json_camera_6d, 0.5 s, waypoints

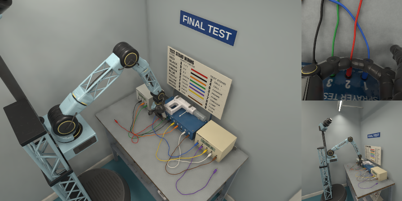R 75 139 1714, 9 69 72, -69 -48 54, 0, tips 0 -13 159, 30 94 176, 0 7 161, -30 94 176. Camera 1326, -4 -72 -69
{"arm": {"position": [0.075, 0.139, 1.714], "rotation": [-0.718, 0.544, -0.434, -0.690, -0.478, 0.543], "gripper": 0.000, "thumb": [0.000, -0.013, 0.159], "index": [0.030, 0.094, 0.176], "middle": [0.000, 0.007, 0.161], "ring": [-0.030, 0.094, 0.176]}}

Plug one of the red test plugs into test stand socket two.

{"arm": {"position": [0.088, 0.132, 1.719], "rotation": [-0.684, 0.592, -0.427, -0.721, -0.459, 0.518], "gripper": 0.000, "thumb": [0.000, -0.007, 0.155], "index": [0.030, 0.094, 0.176], "middle": [0.000, -0.002, 0.155], "ring": [-0.030, 0.095, 0.176]}}
